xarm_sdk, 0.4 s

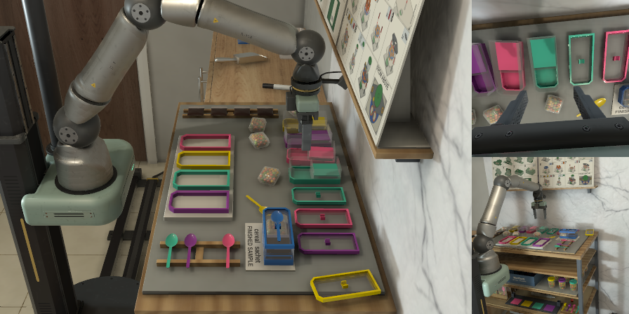R 610 -90 137, 3 0 -100, 0 -100 0, 73. Base. Camera 458 -1236 799, -1 85 -53, 100 1 0
arm.set_servo_cartesian([610.2, -89.6, 137.2, -179.9, -1.9, 0.0])
arm.set_gripper_position(564)
base.move(0.0, 0.0, 0.0)

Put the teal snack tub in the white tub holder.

arm.set_servo_cartesian([643.7, -79.3, 87.7, -179.8, -7.3, 0.0])
base.move(0.1, 0.0, 0.0)
